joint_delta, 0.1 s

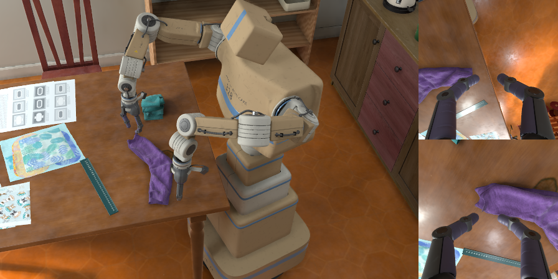R joints 110 24 -113 87 -74 16 41, 454 -232 863, 3 1 -100, -36 93 0, 32, tips 0 -25 146, 0 24 146. L joints 128 19 -124 94 -63 28 43, 450 204 935, 8 -3 -100, 49 87 1, 30, tips 0 24 146, 0 -23 147. Torso joints 421. Base. Camera 863 1164 2265, -33 -61 -72, -88 47 1

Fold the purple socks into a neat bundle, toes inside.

R516551482556511492521501t500500500i500500500 L499500500500501499500501t500501500i500500500 B502508517
